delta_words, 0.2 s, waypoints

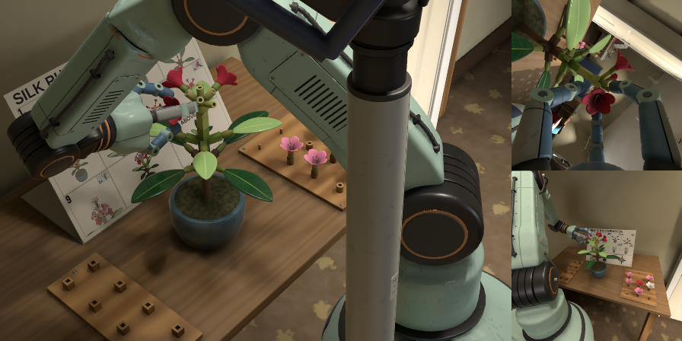R -124 712 945, 62 33 72, 19 -95 26, 42, tips 0 -29 146, 25 15 147, -25 14 146. Base. Camera 1016, 0 66 75, 100 0 0

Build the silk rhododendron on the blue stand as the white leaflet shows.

R left 5 up 4 near 7 tipaway 0 open 12t500494500i506503500m494503500
